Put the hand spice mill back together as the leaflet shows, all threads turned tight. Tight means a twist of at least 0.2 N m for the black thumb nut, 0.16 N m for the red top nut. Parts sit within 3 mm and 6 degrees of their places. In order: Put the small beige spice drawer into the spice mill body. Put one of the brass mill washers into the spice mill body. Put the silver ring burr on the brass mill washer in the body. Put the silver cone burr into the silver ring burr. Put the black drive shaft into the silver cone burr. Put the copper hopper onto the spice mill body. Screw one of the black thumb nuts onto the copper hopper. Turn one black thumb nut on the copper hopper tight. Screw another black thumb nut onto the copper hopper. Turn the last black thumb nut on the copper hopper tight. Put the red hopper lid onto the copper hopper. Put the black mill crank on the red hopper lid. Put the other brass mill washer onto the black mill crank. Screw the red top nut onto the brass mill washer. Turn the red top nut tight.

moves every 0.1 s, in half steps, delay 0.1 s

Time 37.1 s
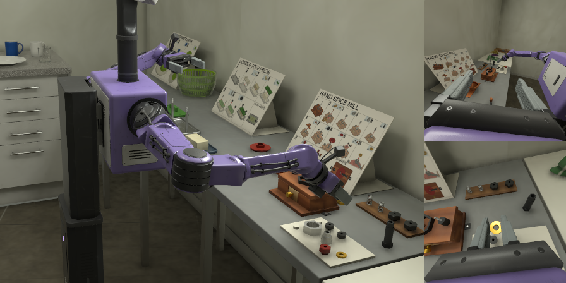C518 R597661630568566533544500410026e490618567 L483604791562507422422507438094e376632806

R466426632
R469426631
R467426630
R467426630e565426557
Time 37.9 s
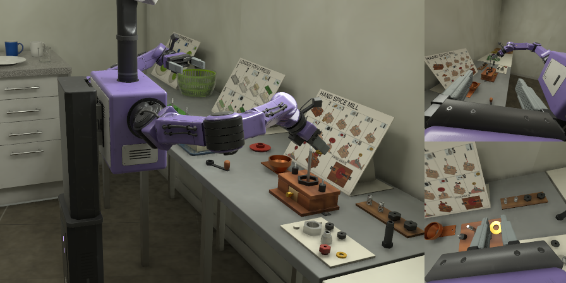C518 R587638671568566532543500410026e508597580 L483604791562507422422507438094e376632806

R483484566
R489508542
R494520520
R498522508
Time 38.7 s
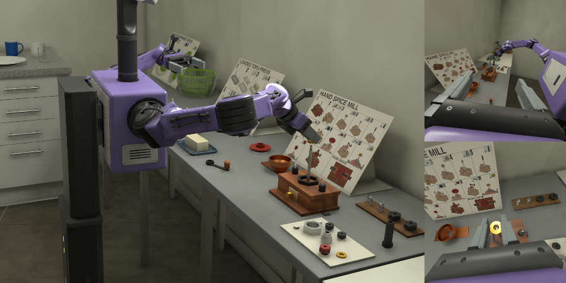C518 R583636685568566532542500409026e515591590 L483604791562507422422507438094e376632806

hold
R501508498
R500516500
R498528499
R498538499
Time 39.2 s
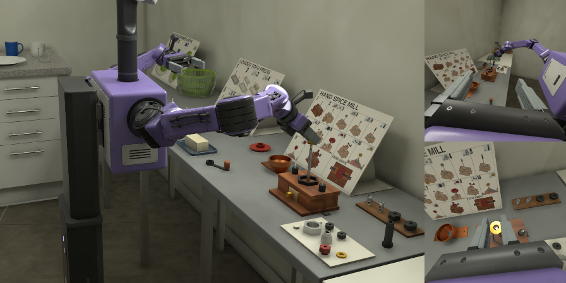C518 R583638685568566532542500409026e515591590 L483604791562507422422507438094e376632806

R498546499
R501554498
R500568500
R500584500
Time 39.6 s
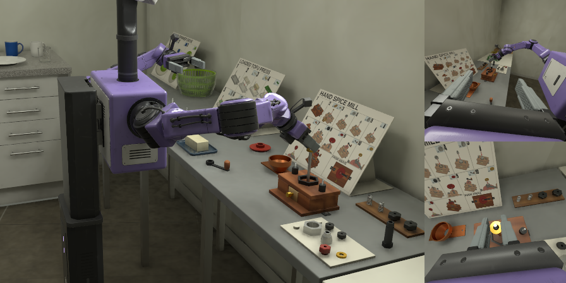C518 R583645685568566532542500409026e516593590 L483604791562507422422507438094e376632806

R500596500
R500600500
R500586500
R498570499
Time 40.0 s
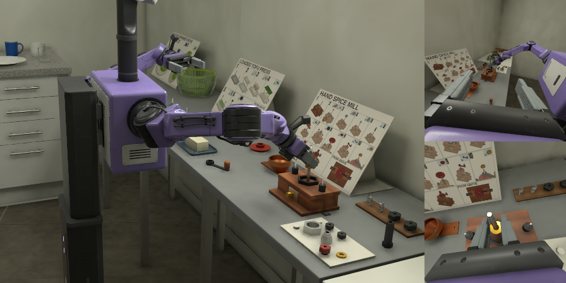C518 R584659685568566532542500409026e519597592 L483604791562507422422507438094e376632806

R500554500
R498542499
R498532499
R500522500
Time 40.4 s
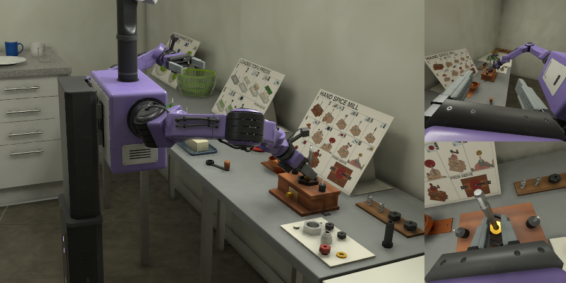C518 R583668685568566532542500409026e521600594 L483604791562507422422507438094e376632806

R500512500
hold
hold
hold
R500500500500500500510
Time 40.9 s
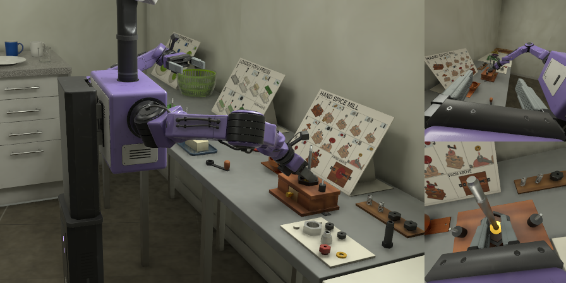C518 R583670685568566532542500409026e521601594 L483604791562507422422507438094e376632806

R500500500500500500504
hold
hold
R500494500
R500482500
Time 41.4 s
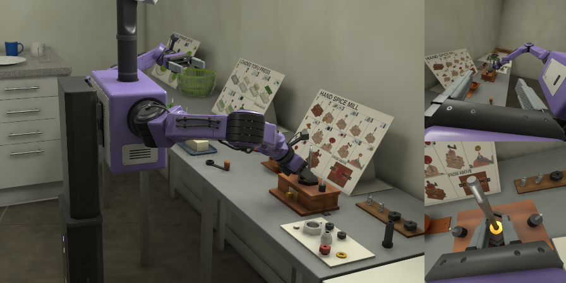C518 R583670685568566532542500409030e521601594 L483604791562507422422507438094e376632806

R498464499
R498446499
R489436494
R473438488
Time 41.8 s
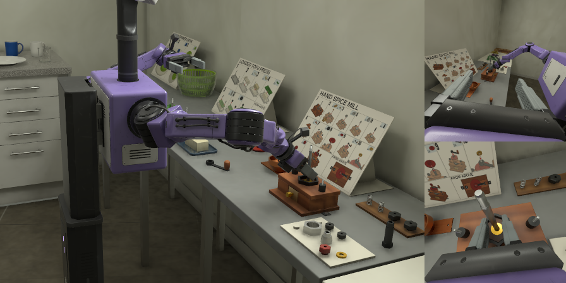C518 R583666685568566532542500409030e520600593 L483604791562507422422507438094e376632806

R458450473500500500516
R447466458500502500500
R452482432499506502528
R461496402499510502500
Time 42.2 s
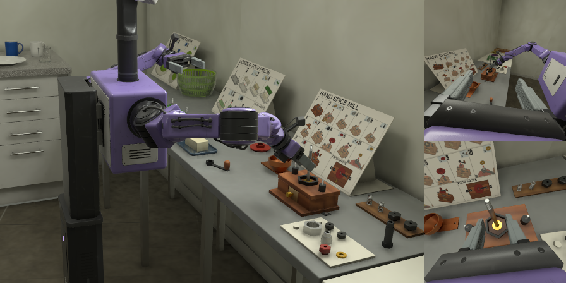C518 R577657681568566532542500409061e513599585 L483604791562507422422507438094e376632806

R473506377499512502500
R481512361499514502500
R488516351499516502500
R494520350500516504500
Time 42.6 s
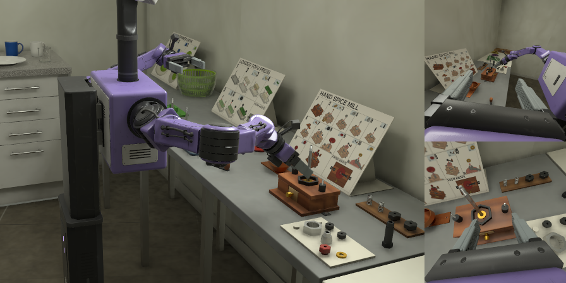C518 R573657665570566528537500407070e502607573 L483604791562507422422507438094e376632806

R498522350500518504500
R500522351498518504500
R503528361498516504500
R506536381499514502500e413548493
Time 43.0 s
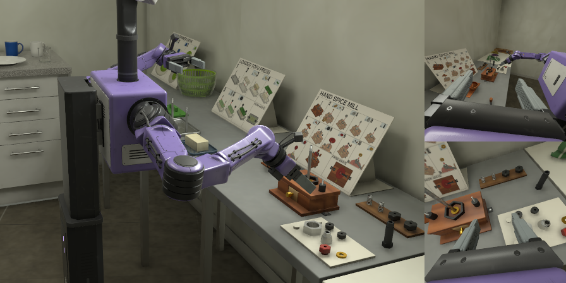C518 R572660642570567522529501404070e481625564 L483604791562507422422507438094e376632806

R510542413499510502500
R515548447
R515542472
R512532490
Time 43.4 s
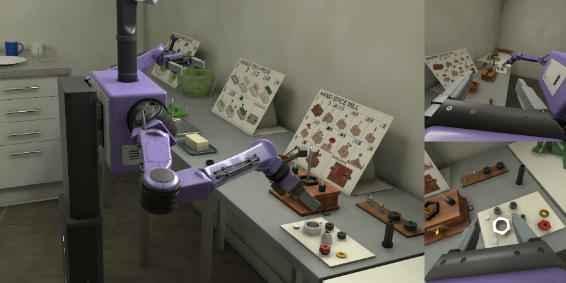C518 R574666626571568517523500403070e470631563 L483604791562507422422507438094e376632806

R508520498500502500500
hold
hold
hold
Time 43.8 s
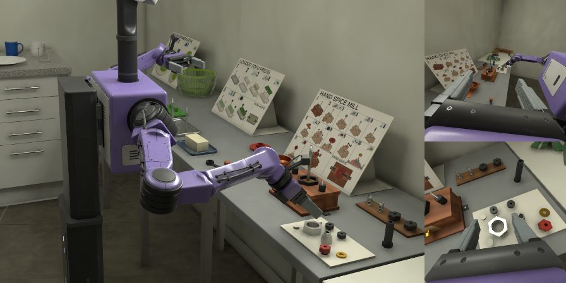C518 R575670625571568517523500403070e471631563 L483604791562507422422507438094e376632806

hold
R504510500
R509522500
R514538503
R516548504
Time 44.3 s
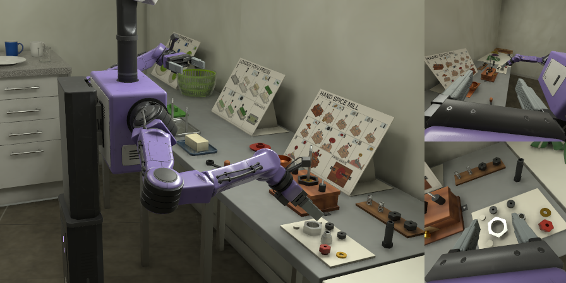C518 R576672625571568517522500403070e471631563 L483604791562507422422507438094e376632806

R514552503
R508548502
R504538500
R500526500498498499500
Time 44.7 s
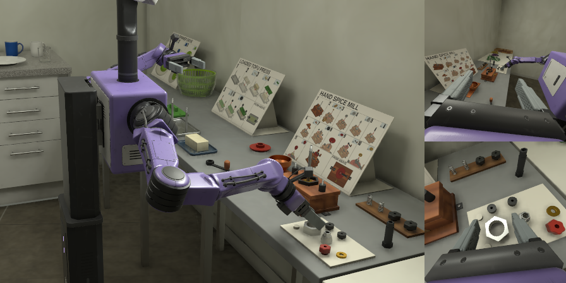C518 R578679626571568517522500403070e475630564 L483604791562507422422507438094e376632806

hold
hold
R500502500500500500500
R500500500500500500460
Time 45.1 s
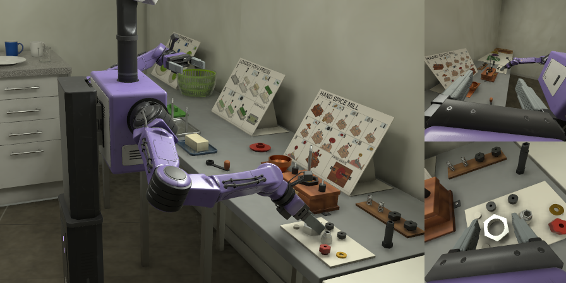C518 R578682626571568517523500403070e475630564 L483604791562507422422507438094e376632806

R500500500500500500460
R500500500500500500460
R500500500500500500490
R500500500500500500490
R500500500500500500490
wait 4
R500488500
R499472502
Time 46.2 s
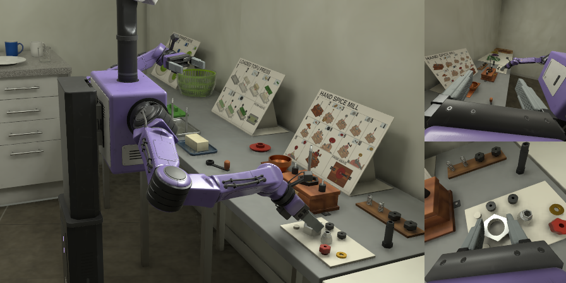C518 R578682626571568517523500403049e475630564 L483604791562507422422507438094e376632806

R500440509
R500414521500498500500
R504394548500496500500
R507386572500492500500
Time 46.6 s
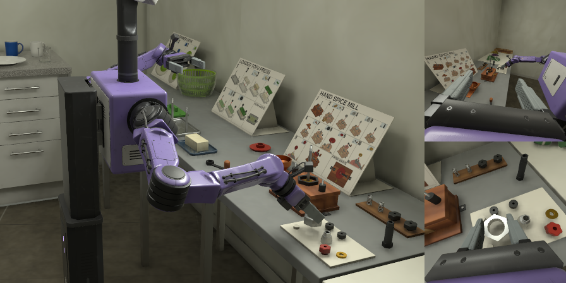C518 R578673627571568517523500403049e475629564 L483604791562507422422507438094e376632806

R509384593500490500500
R509386602500490500500
R510388609501490498500
R508392613501488498500
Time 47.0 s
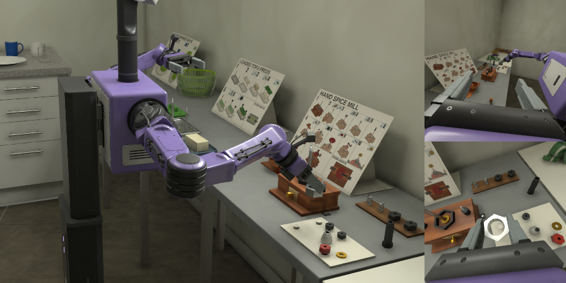C518 R580656641570569520528500404049e485622565 L483604791562507422422507438094e376632806

R508396617500488500500
R510402623500488500500
R511410628500488500500
R509420632500486500500
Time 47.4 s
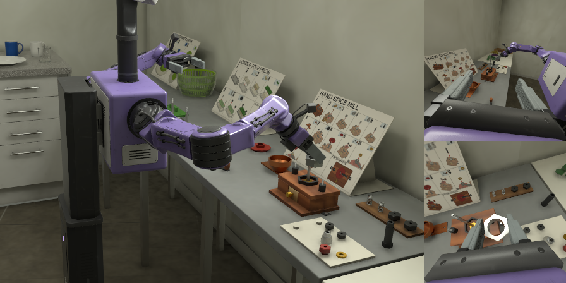C518 R581640659569569524534500406049e500606572 L483604791563507422422507438094e376632806

R508434626501486498500
R508450613501488498500
R506482587501490498500
R504514561
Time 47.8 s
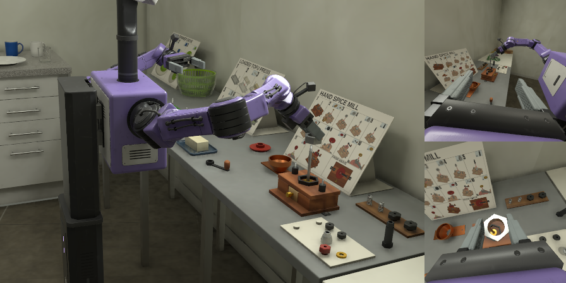C518 R583629680567568529540499409049e512589588 L483604791563507422422507438094e376632806

R503546533
R501566514
R501576503
R500580500
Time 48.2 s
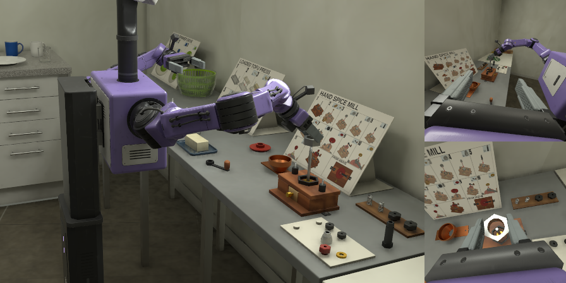C518 R583636685567568530542499409049e515589591 L483604791562507422422507438094e376632806

R498582499
R498580499
R497580501
R498578499
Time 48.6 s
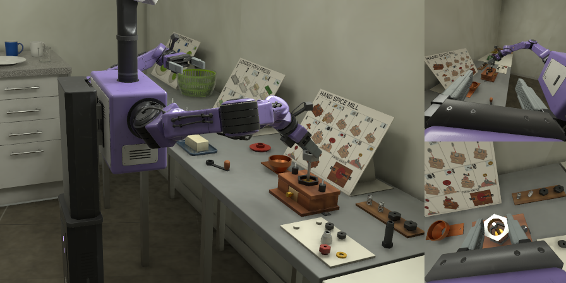C518 R584649685567568530542499409049e517593591 L483604791562507422422507438094e376632806

R498574499
R498562499
R498546499
R498530499
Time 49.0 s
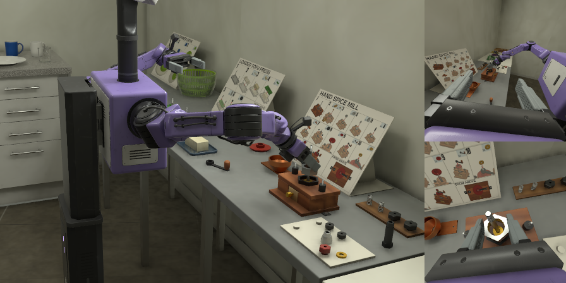C518 R584660685567568530542500409049e519597593 L483604791562507422422507438094e376632806

R498516499
R500506500
hold
hold
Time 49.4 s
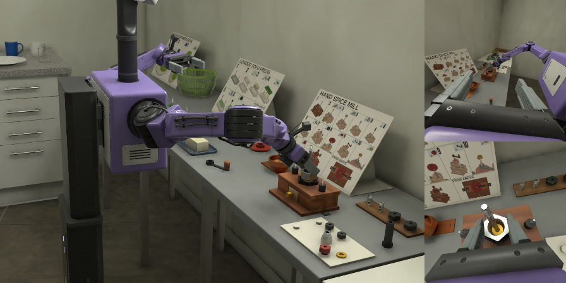C518 R584663685567568530542500409049e520598593 L483604791562507422422507438094e376632806

hold
R500502500
R498506499
R498510499
R498514499
R500514500
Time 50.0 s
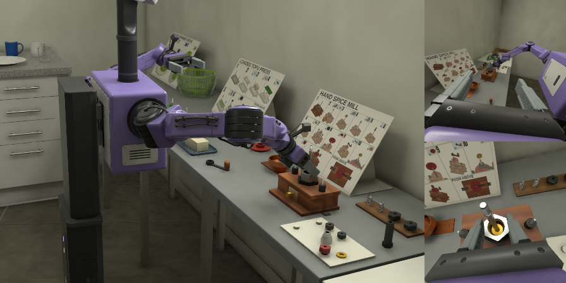C518 R583664685567568530542500409049e520598593 L483604791562507422422507438094e376632806

R500514500
R500512500
R500512500
R500510500
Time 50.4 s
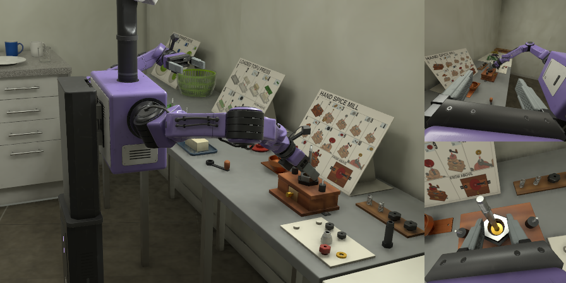C518 R583667685567568530542500409049e521599594 L483604791562507422422507438094e376632806

hold
hold
hold
R500500500
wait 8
R500500500500500500517
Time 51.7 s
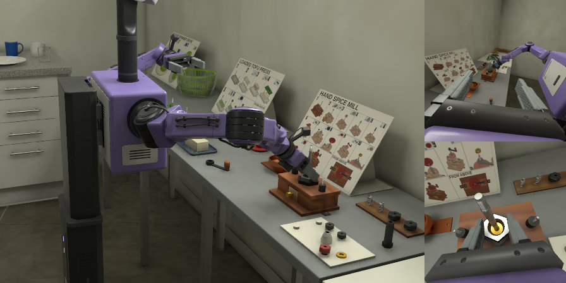C518 R583667685567568530542500409049e521600594 L483604791562507422422507438094e376632806

hold
hold
hold
R500496500
R500488500
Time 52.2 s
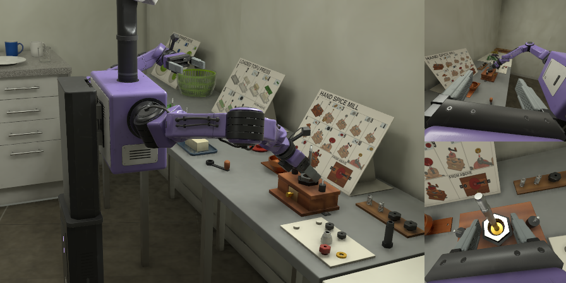C518 R583668685567568530542500409066e521600594 L483604791562507422422507438094e376632806

R496474498
R489454494
R479442489
R465444481
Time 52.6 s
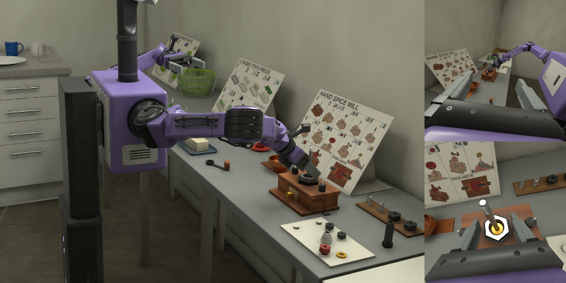C518 R583663684567568530542500409066e520598593 L483604791562507422422507438094e376632806

R456458468
R457476445500502500500
R466488419500506500473
R479498389500508500500
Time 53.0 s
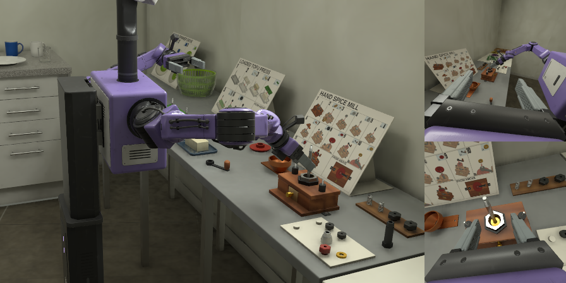C518 R576656679567568530542499409066e515598587 L483604791562507422422507438094e376632806

R491502368500510500500
R499506357500512500500
R504508351500514500500
R509510351500514500500
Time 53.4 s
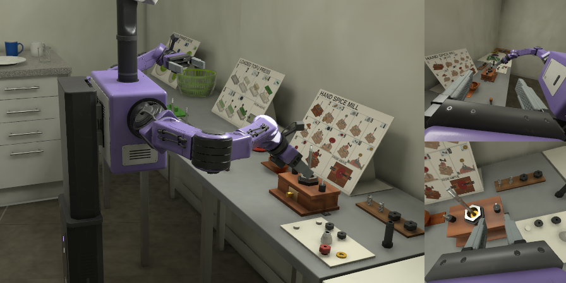C518 R575656659568568527537500407039e500608572 L483604791562507422422507438094e376632806

R513512351500514500500
R516514350500514500500
R516514350500514500500
R516514350500514500500
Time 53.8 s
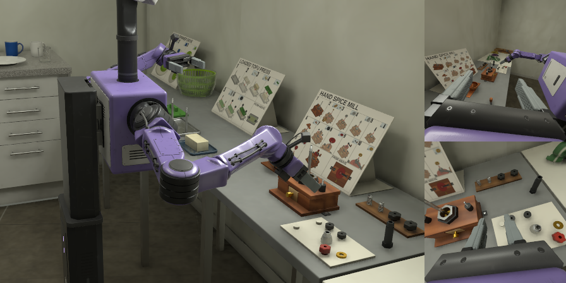C518 R577658636570567522530500405039e481626564 L483604791562507422422507438094e376632806

R516514359499512497500e422538497
R516522380499512497500e443528501
R519532408
R519540442500506500500
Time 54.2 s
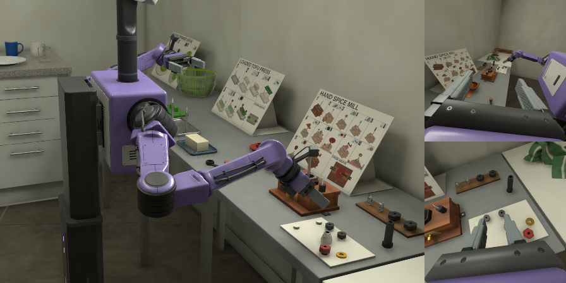C518 R579660615572567518524500403039e468634564 L483604791562507422422507438094e376632806

R519542469
R514534487
R509522496
hold
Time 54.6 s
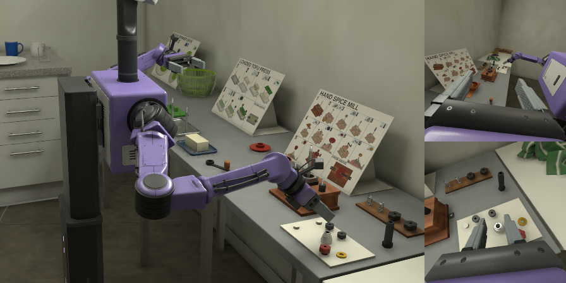C518 R582667609572567517522500403039e467635564 L483604791562507422422507438094e376632806

hold
R500502500
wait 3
R502504501500504500500
R504510500500508500500
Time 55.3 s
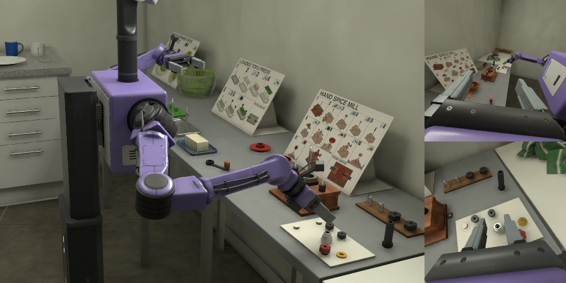C518 R583667609572567517522500403039e467635564 L483604791562507422422507438094e376632806

R511522501500518500500
R515530501500524500500
R517540502500526500500
R512544502500522500500
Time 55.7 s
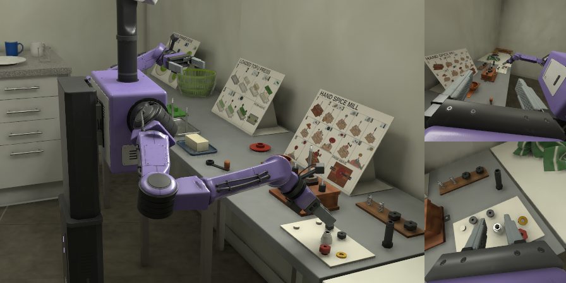C518 R584670609573567511515500401039e469635564 L483604791562507422422507438094e376632806

R508544502
R504538502
R500530500
R500520500
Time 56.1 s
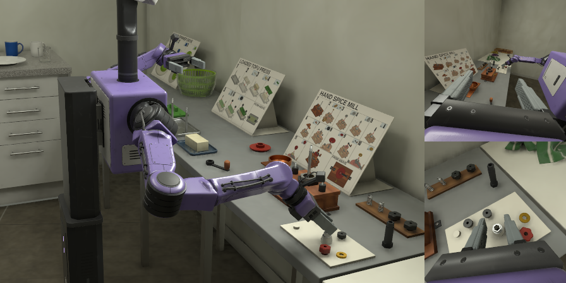C518 R586678610574567504506500400039e473634564 L483604791562507422422507438094e376632806

hold
R500504500
hold
R498500499500502500461
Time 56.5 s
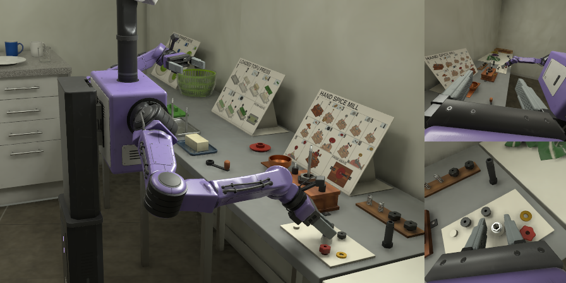C518 R586679610574567504506500400039e473634565 L483604791562507422422507438094e376632806

hold
R500500500
hold
hold
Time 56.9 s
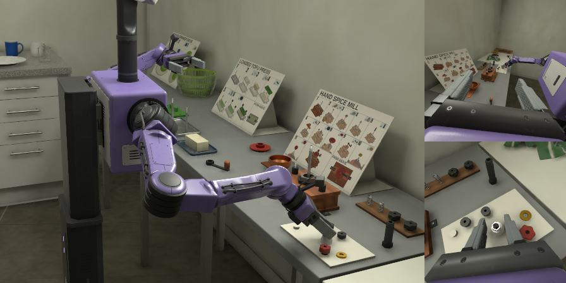C518 R585679610574567504505500400039e473634565 L483604791562507422422507438094e376632806

hold
hold
hold
hold
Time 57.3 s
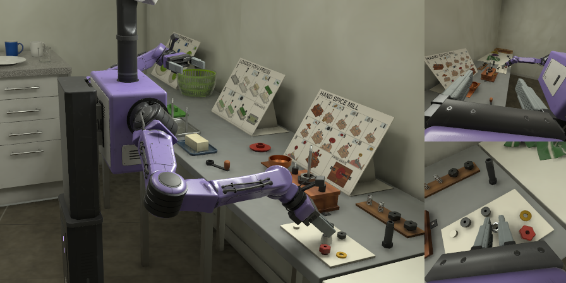C518 R586679610574567504505500400017e473634565 L483604791562507422422507438094e376632806

hold
R500490500
R499476502
R501450507500498500500
R500430518500496500500
R499420545500492500500
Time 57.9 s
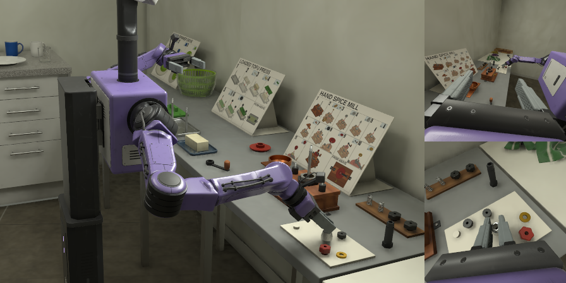C518 R586674610574567504505500400017e473633564 L483604791562507422422507438094e376632806

R497420573500490500500
R498422598500486500500
R497424616500484500500
R498422623500482500500
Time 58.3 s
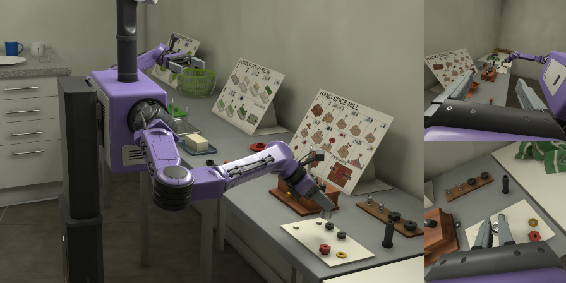C518 R585663621574567508511500401017e478630564 L483604791562507422422507438094e376632806

R496422627500480500500
R496422627500480500500
R496424627500480500500
R496424627501482498500
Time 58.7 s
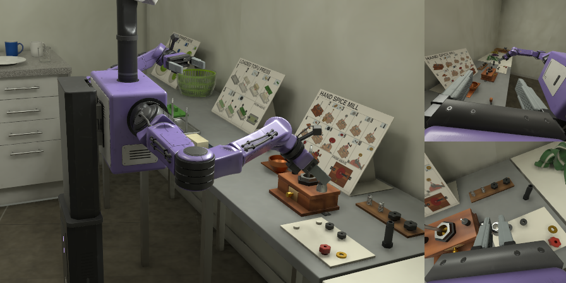C518 R585649643572567516522500402017e494614568 L483604791562507422422507438094e376632806

R496424627501482498500
R495422629501480498500
R493422628500480500500
R495424624500480500500
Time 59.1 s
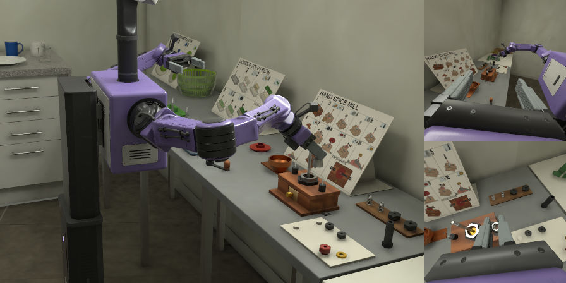C518 R584639661571567522530500405017e502602574 L483604791562507422422507438094e376632806

R495430617500482500500
R496444602500484500500
R497462582502488501500
R498488555503492499500
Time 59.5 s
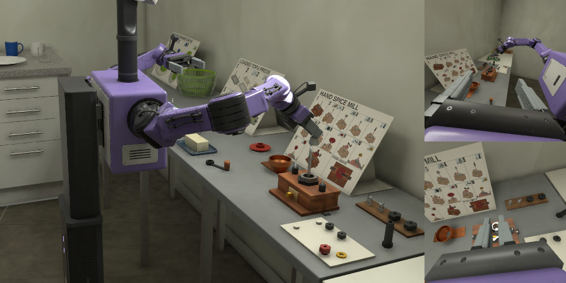C518 R584629679568567529539499408017e510589586 L483604791563507422422507438094e376632806

R498510533503494499500
R499520515
R499520506
hold
